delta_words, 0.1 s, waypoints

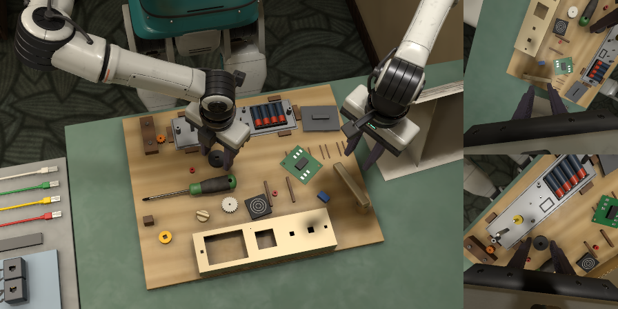R -3 1077 536, 0 100 0, 80 0 -59, 50. L 277 955 481, 0 100 0, -72 0 70, 34. Base. Camera 1904, 2 89 45, 100 -3 0

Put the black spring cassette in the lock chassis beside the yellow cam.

R up 1 tipright 1 close 20 L right 0 tipaway 0 B500500500
